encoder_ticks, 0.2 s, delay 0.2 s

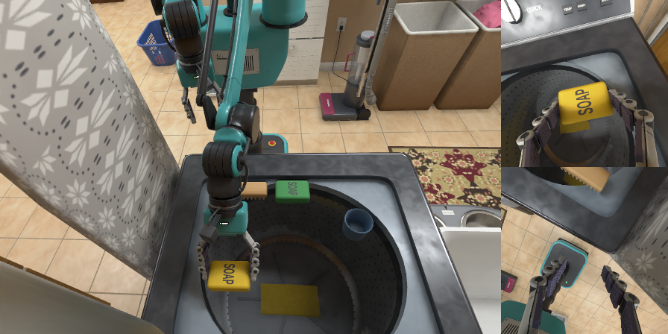R joints -17 31 149 0 90 0, 466 -46 138, 0 0 -100, 29 -96 0, 70. L joints -11 77 128 -7 55 13, 873 46 39, 57 -1 -82, 0 -100 0, 89. Torso joints 341. Camera 1040 142 629, -61 -9 -79, -5 100 -7
1854,2400,3742,2047,3070,2054,70,1926,2925,3500,1967,2678,2194,89,341

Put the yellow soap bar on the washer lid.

1854,2399,3743,2047,3070,2054,70,1984,2790,3615,2008,2671,2124,78,341
